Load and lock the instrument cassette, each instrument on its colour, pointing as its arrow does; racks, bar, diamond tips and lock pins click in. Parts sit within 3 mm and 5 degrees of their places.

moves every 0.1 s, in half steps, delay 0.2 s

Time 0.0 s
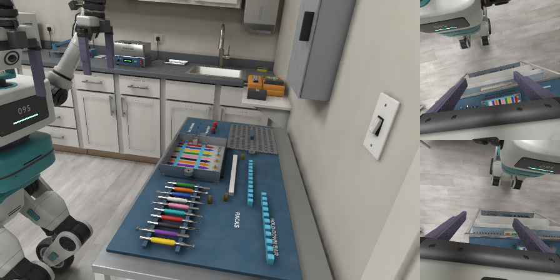C525 R384560413500600500523500597128e327523374 L405555494500600500523500597128e374523553

hold
R500496500 L500496500
R500484500e500484500 L500484500e500484500
R500468500e500466500 L500468500e501466502
R500456500e500456500 L500456500e500456500
R500448500e502456504 L500448500e500456496
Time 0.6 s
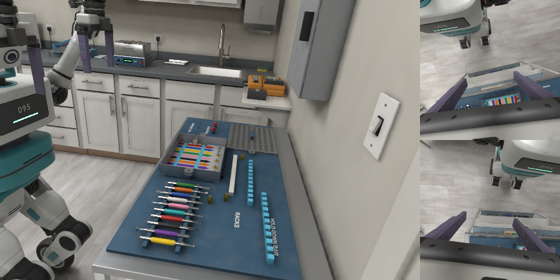C525 R384558413500600500523500597128e327522374 L405552494500600500523500597128e374522552

R500450500e502458504 L500450500e498456494
R500458500e501460502 L500458500e499460498
R500462500e500460500 L500462500e501462502
R500462500e500460500 L500462500e501460502
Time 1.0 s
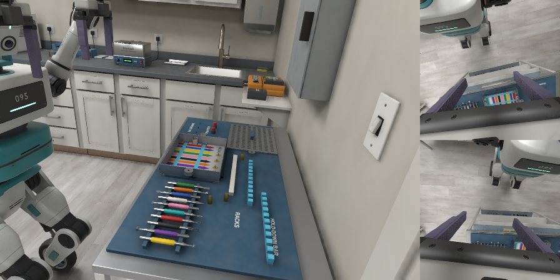C525 R384547413500600500523500597128e327512374 L405541494500600500523500597128e374512552

R500462500e499460498 L500462500e501460502
R500460500e500460500 L500460500e500460500
R500462500e500460500 L500462500e500460500
R500472500e498462494 L500470500e501462506
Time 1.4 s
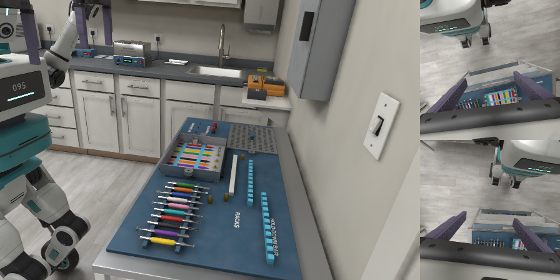C525 R384538413500600500523500597128e327503374 L405533494500600500523500597128e374504552

R500486500e498476494 L500486500e501476506
hold
hold
hold
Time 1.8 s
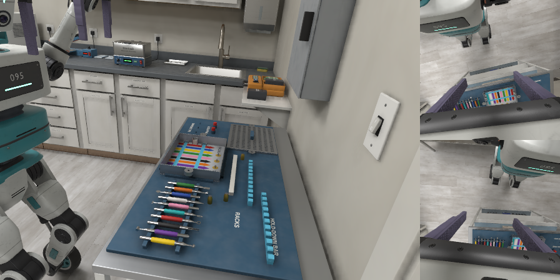C525 R384534413500600500523500597128e327496374 L405528494500600500523500597128e374496553

hold
B502500502
B509500508
B521500518
B533501529
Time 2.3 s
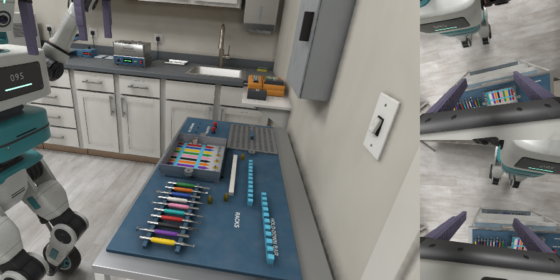C525 R384533413500600500523500597128e327496374 L405528494500600500523500597128e374496553

L507502501 B544502539
B552502547
R503500503 B559503553
B563503557
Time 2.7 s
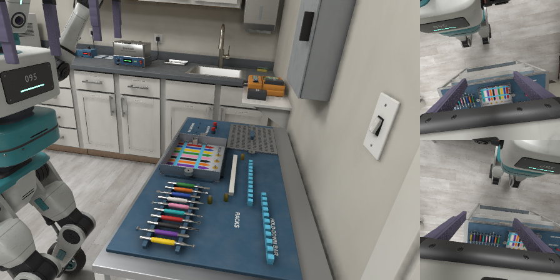C525 R402533416500600500515500599128e348496373 L416528499500600500515500599128e381496555

B564503558
B563503557
B560504554
B554503549
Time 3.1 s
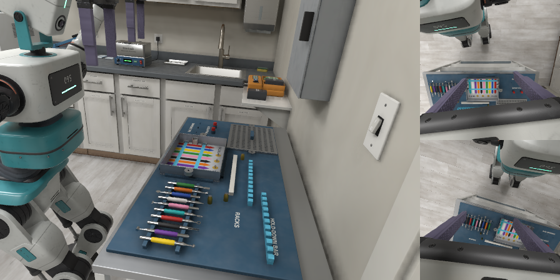C525 R437534428500600500498500600128e392496376 L437528512500600500498500600128e393496561

B546502542
B536501533
B525501523
B513500512
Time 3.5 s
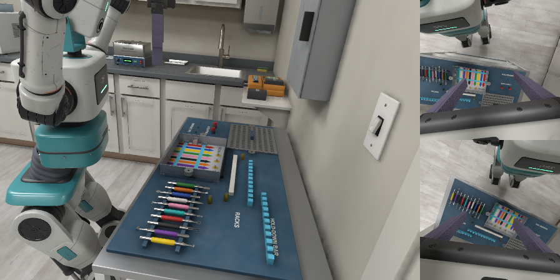C525 R467534444500600500483500598128e430496386 L454528527500600499483500598128e402496568

R495498498 L497498497
hold
hold
hold
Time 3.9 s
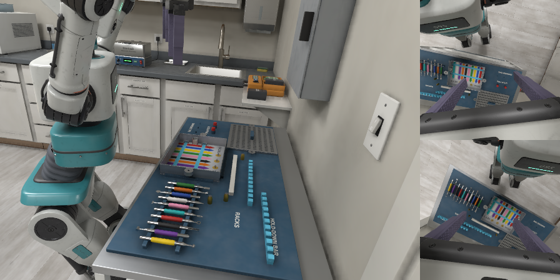C525 R475534449500600500478500598128e440496389 L458528531500600499478500598128e405496571

R503502501
hold
hold
hold
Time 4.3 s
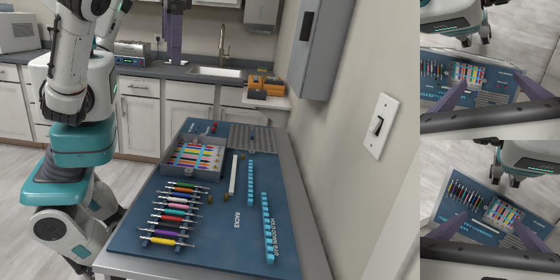C525 R474533449500600500478500598128e440496389 L458528531500600500478500598128e405496570

R513516501500510500460e514508496 L497516514
R528534499500522500460e526516491 L493536529
R544556501500536500460 L488558549
R556572500500546500460e532522493 L485572561
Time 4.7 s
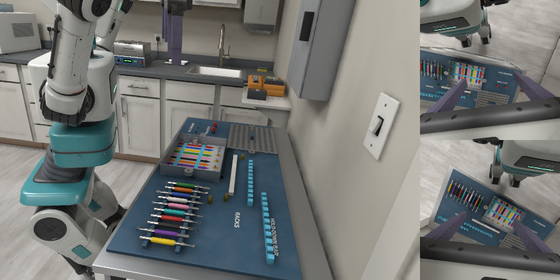C525 R475535449500600500481500598128e441497389 L458529532500600500478500598128e404497572

R563578499500552500460e539528494 L483578566
R565580498500552500460e537524499 L486580567
R565580498500552500460e538526501 L486580567
R565580500500552500461e542530501 L483580566
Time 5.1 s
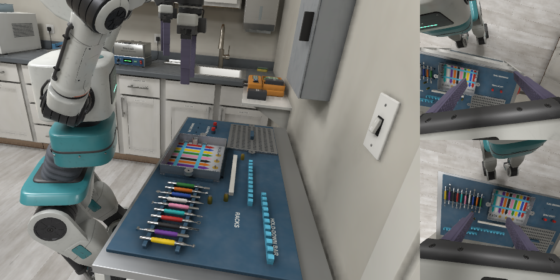C525 R487549449500600500514500599088e449502387 L454544544500600500478501598128e399505586

R565580500501552497500 L483580566
R565580498501552497500e538530507 L483578566e477578553
R563580499500552500500e542536510 L483578566
R565580500500554500500e546542511 L486580567
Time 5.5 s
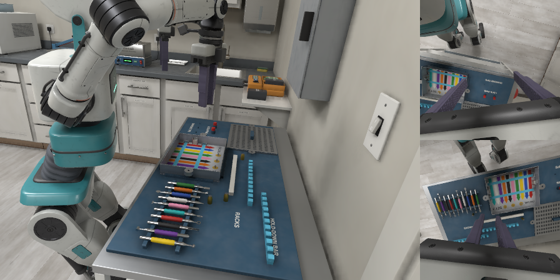C525 R501567449500600500551500586030e457507388 L451562558500600499478501598128e392518599

R565578500499552498500e544542511 L486580567
R565578498501552497500e542546512 L483578566
R563580499501552497500e541550515 L483578566
R565580498499552498500 L484576564
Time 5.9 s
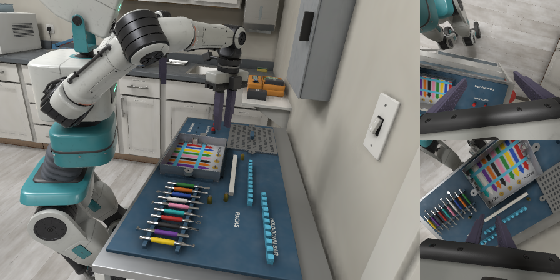C525 R515585448499600500581501559030e467516391 L447579573500600499478501598128e385536608

R565580500499552498500e538548527 L487562551
R565580498501552497500e538554527 L490544537
R562578497502552499500 L497520519
R558574499500548500500 L498506505
